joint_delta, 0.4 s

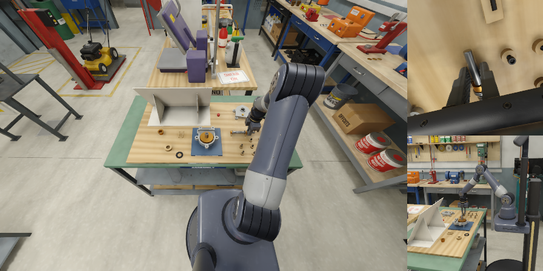R joints 16 49 84 0 47 75, 524 -129 39, -1 0 -100, -100 1 1, 17. Torso joints 539. Base. Head 0 54. Camera 14 153 714, 58 0 -81, 0 -100 0

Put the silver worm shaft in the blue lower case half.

R500500500500500500483
